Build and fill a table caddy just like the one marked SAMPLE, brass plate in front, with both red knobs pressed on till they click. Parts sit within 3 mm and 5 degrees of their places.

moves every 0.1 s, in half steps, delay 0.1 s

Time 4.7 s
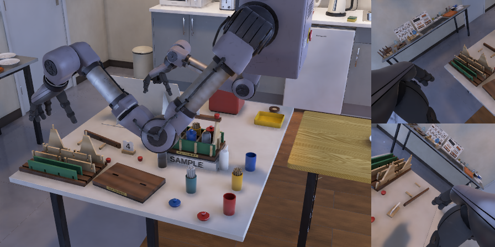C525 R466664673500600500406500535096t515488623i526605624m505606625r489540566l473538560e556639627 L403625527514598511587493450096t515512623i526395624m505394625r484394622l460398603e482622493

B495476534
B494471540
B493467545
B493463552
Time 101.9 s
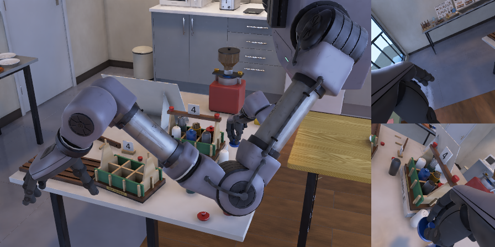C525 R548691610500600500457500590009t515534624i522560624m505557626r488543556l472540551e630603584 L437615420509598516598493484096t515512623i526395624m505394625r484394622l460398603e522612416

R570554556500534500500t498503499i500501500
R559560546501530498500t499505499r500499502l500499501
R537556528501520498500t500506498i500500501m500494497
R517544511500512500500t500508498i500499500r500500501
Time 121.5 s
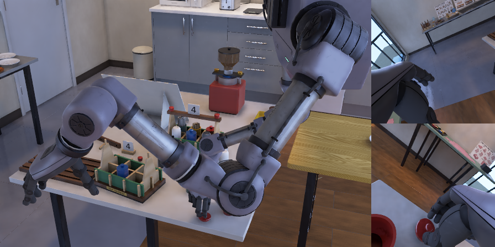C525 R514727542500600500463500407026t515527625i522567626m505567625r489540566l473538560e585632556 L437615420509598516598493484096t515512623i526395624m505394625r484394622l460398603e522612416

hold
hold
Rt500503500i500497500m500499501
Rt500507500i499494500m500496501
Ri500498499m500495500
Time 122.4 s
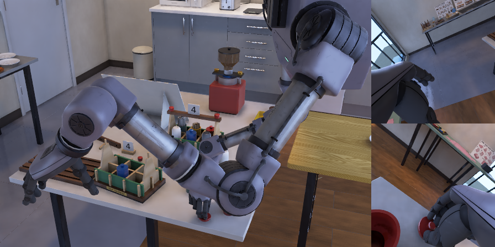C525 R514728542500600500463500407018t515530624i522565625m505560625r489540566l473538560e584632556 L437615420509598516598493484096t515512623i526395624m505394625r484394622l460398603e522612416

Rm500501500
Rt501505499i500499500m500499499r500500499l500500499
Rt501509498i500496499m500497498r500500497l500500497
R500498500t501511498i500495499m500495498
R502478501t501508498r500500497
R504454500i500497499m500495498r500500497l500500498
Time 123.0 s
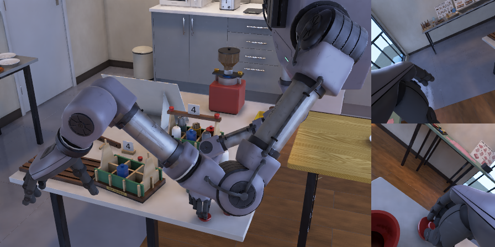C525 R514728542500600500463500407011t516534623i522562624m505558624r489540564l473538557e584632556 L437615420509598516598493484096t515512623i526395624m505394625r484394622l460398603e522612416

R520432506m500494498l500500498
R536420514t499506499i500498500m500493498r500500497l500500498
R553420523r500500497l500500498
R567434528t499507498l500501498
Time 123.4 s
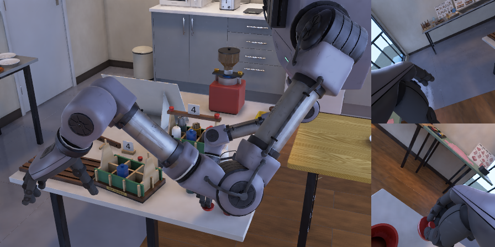C525 R518715543500600500463500407009t516535623i522560624m505558625r489540561l473538555e595630557 L437615420509598516598493484096t515512623i526395624m505394625r484394622l460398603e522612416

R579456530t499508498i500498500m500492497r500501497l500501498
R579482530
R553510520l500501498
R524526510t500509497i500498499r500501499
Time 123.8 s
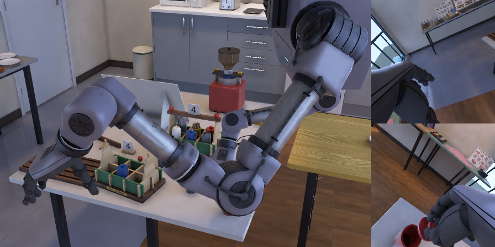C525 R534705550500600500463500407008t516535624i522559625m505557626r488541557l473539553e612622564 L437615420509598516598493484096t515512623i526395624m505394625r484394622l460398603e522612416

R505520503
R502508501
hold
hold
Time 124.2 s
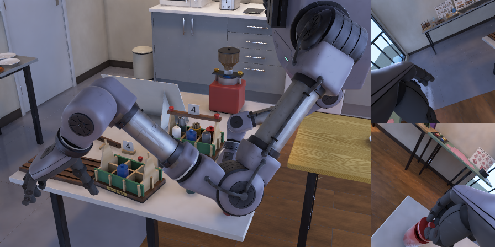C525 R537708551500600500463500407008t516535624i522559624m505557626r488542556l472540551e613622566 L437615420509598516598493484096t515512623i526395624m505394625r484394622l460398603e522612416

R497508501498498499500
R497516501
R499518502
R502516501
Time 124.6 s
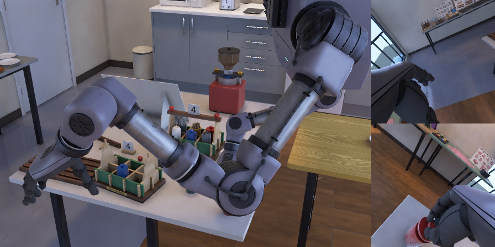C525 R536710551500600499464499407008t516535624i522559624m505557626r488542556l472540551e612622566 L437615420509598516598493484096t515512623i526395624m505394625r484394622l460398603e522612416

R500510500
hold
hold
hold
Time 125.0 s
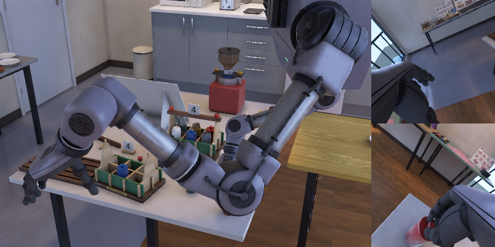C525 R537712551500600499464499407008t516535624i522559624m505557625r488542556l472540551e611623566 L437615420509598516598493484096t515512623i526395624m505394625r484394622l460398603e522612416

Rt499504499i500499500m500496498
Rt500501500i500499500m500499500
Rt500499500i500501500m500501500
hold
Rt500499500i500502500m500501500
Ri500502500m500502500
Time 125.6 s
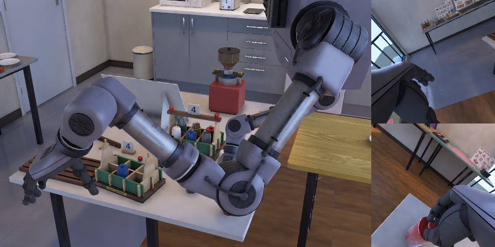C525 R537712551500600499464499407011t516533624i522560624m505558625r488542556l472540551e611623566 L437615420509598516598493484096t515512623i526395624m505394625r484394622l460398603e522612416

Rt500496500i500504500m500505500
Ri500502500m500505500
Rt500496500i500501500m500503500
Rt500497500i500499500
R502494501t499494500i500502500m500504500r500499502l500499502
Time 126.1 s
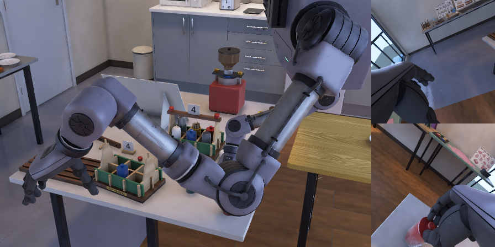C525 R537712551500600499464499407018t516530624i522563624m505562625r488542556l472540551e611623566 L437615420509598516598493484096t515512623i526395624m505394625r484394622l460398603e522612416

R502480501t499490500i501507501m500511500r500499505l500499504
R500466500t499490500i501511501m500512500r500498506l500499505
R498456499t500490500i501513501m500512500r500499506l500499505
R498466499t500490500i501513500m500510500r500499505l500499504
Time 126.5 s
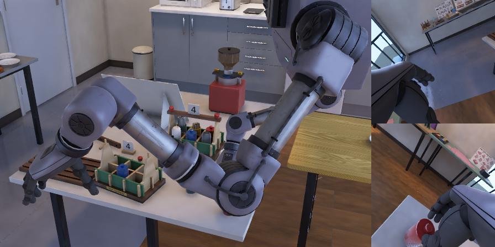C525 R537708551500600499464500407034t515521624i522569625m505572625r489541560l473539555e612622566 L437615420509598516598493484096t515512623i526395624m505394625r484394622l460398603e522612416

R500492500i501509500m500508500l500499503
R500508500r500500502
Rm500502500
hold
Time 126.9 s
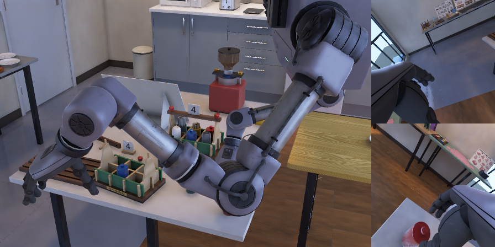C525 R537705551500600499464500407055t515512624i524581625m505582625r489540565l473537559e614621567 L437615420509598516598493484096t515512623i526395624m505394625r484394622l460398603e522612416

hold
R500518500502502501500
R500534500
R500542500
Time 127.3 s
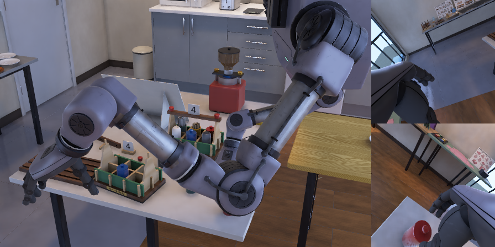C525 R537708551500600500463500407056t515511624i524582625m505582625r489540566l473537559e613621566 L437615420509598516598493484096t515512623i526395624m505394625r484394622l460398603e522612416

R499542502
R500538500
R500532500
R500518500
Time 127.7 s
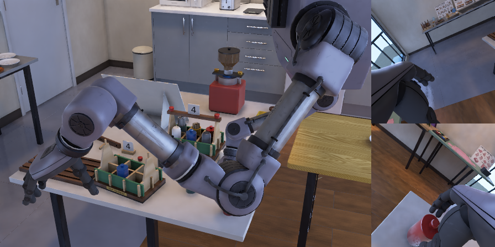C525 R536716551500600500463500407056t515511624i524582625m505582625r489540566l473537559e609624565 L437615420509598516598493484096t515512623i526395624m505394625r484394622l460398603e522612416

R500506500
hold
Rt500505500i500496500m500496500
Rt500506500i500495500m500495500
Rm500495500
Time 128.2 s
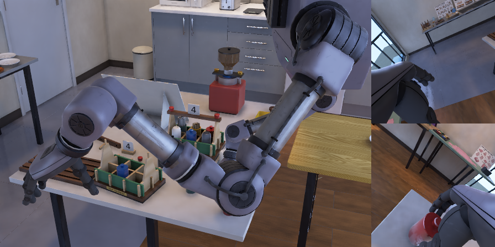C525 R536718551500600500463500407055t515512624i524581625m505582625r489540566l473537559e608624565 L437615420509598516598493484096t515512623i526395624m505394625r484394622l460398603e522612416

Rt500504500i500495500m500495500
Rt500504500i500495500m500495500
Rm500495500
Rt500499500i500496500m500498500
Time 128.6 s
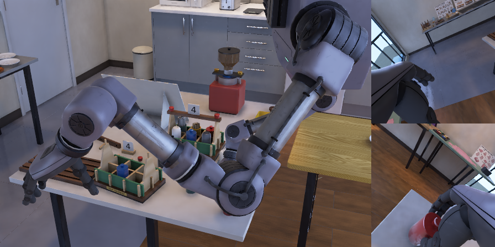C525 R536718551500600500463500407042t515518624i523575625m505575625r489540566l473537559e608624565 L437615420509598516598493484096t515512623i526395624m505394625r484394622l460398603e522612416

Rt501505500i500498500m500498499
Rt501512498i500496499m500495498r500500497l500500498
Rt501518497i500494499m500493498
R498490504i499493499r500500497l500500497
R497468510t501517497i499491499m500491498r500500497
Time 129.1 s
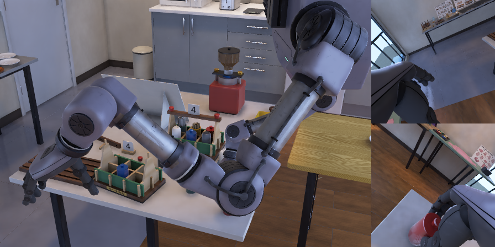C525 R536718551500600500463500407039t515519624i523573625m505574625r489540563l473537558e608624565 L437615420509598516598493484096t515512623i526395624m505394625r484394622l460398603e522612416

R491450527500502500500l500500498
R481438551501504498500i499491498r500500497l500500498
R468432567500506500500r500501497l500500498
R461432572500506500500
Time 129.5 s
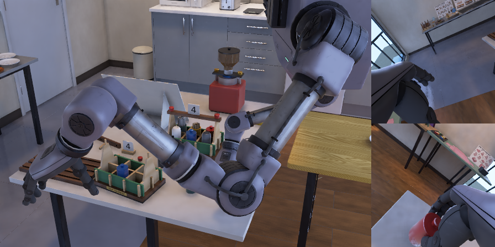C525 R534708557500600501462501408039t515520624i523573626m505574625r489540560l473537555e611622572 L437615420509598516598493484096t515512623i526395624m505394625r484394622l460398603e522612416

R458436568500506500500r500501498l500501498
R449436568500506500500
R444438565500506500500r500501498l500501498
R439438561500506500500
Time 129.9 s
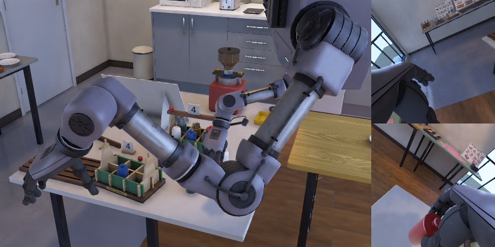C525 R525694572500600501457501410038t515520624i523572625m505573625r488541557l473538553e607616595 L437615420509598516598493484096t515512623i526395624m505394625r484394622l460398603e522612416

R436440559500506500500
R430444556499506502500r500501499l500501499
R424448551499508502500
R421452545500508500500
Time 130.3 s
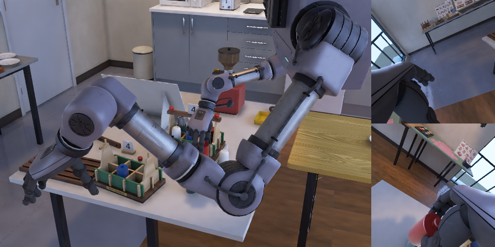C525 R511681585500600501453500411038t515520624i523572625m505573625r488542556l473539552e596607615 L437615420509598516598493484096t515512623i526395624m505394625r484394622l460398603e522612416

R414456541500506500500
R407462535500506500500
R405472527500506500500
R402484519500506500500
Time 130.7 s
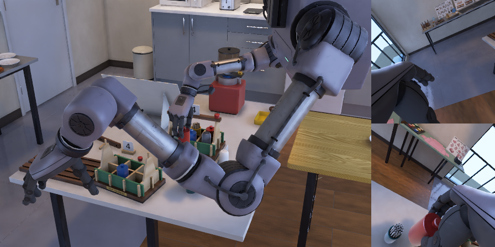C525 R493672594500600500449500414038t515520624i523572625m505573625r488543555l472539551e582606620 L437615420509598516598493484096t515512623i526395624m505394625r484394622l460398603e522612416

R401502512502508501500
R401522505502508501500
R411544497502506501500
R426564491502506501500
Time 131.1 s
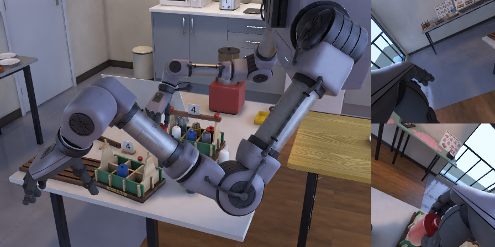C525 R472672597500600500444500417038t515520624i523572625m505573625r488543555l472539551e562617608 L437615420509598516598493484096t515512623i526395624m505394625r484394622l460398603e522612416

R446580490502506501500
R468590492
R484584496502504501500
R494564499
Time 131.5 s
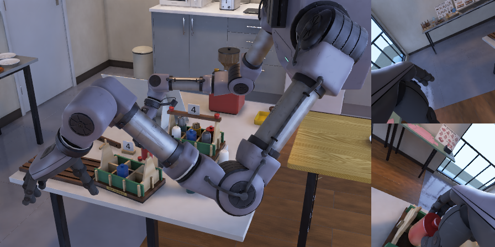C525 R459688595501600499442500419038t515520624i523572625m505573625r488543555l472539551e545622594 L437615420509598516598494484096t515512623i526395624m505394625r484394622l460398603e522612416

R500538500
R502516501
hold
hold
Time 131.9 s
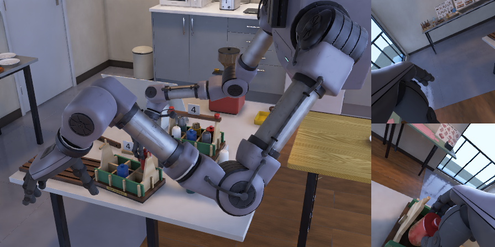C525 R458697595500600500440500420038t515520624i523572625m505573625r488543555l472539551e541622590 L437615420509598516598493484096t515512623i526395624m505394625r484394622l460398603e522612416

hold
R500510500
R500520500
R498528499
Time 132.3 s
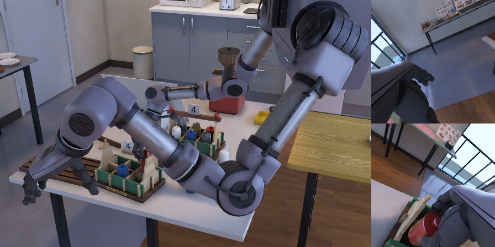C525 R458699595500600500440500420038t515520624i523572625m505573625r488543555l472539551e541622590 L437615420509598516598493484096t515512623i526395624m505394625r484394622l460398603e522612416

R500532500
R500538500
R499542502
R499540502
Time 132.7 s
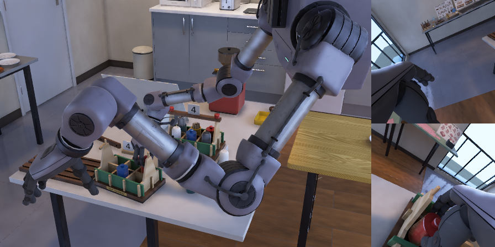C525 R458707595500600500440500420038t515520624i523572625m505573625r488543555l472539551e536621588 L437615420509598516598493484096t515512623i526395624m505394625r484394622l460398603e522612416

R500534500
R498520499
hold
hold
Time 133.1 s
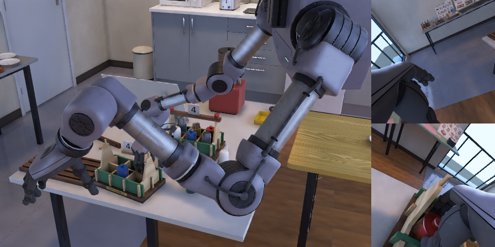C525 R458712595500600500440500420038t515519624i523572625m505573625r488543555l472539551e528617586 L437615420509598516598494484096t515512623i526395624m505394625r484394622l460398603e522612416

R503502499
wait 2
Rt501513498i500494499m500494499l500501500
Rt500505500i500498500m500498500
Rt500499500i500501500m500501500l500499500
Rl500499500
Ri500501500m500501500
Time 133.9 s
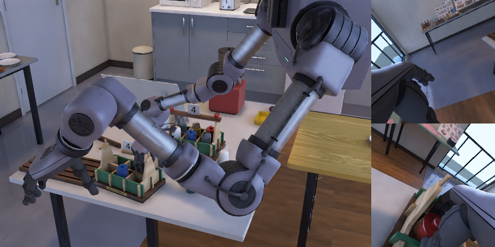C525 R458712595500600500440500420040t515518625i523573625m505574626r488543555l472540551e528617586 L437615420509598516598493484096t515512623i526395624m505394625r484394622l460398603e522612416

Rt500499500i500501500m500501500
Rt500497500i500503500m500503500
Rt500495500i501505500m500506500r500499503l500499502
Rt500497500m500504500r500499505l500499505
Ri500503500r500499506l500499506
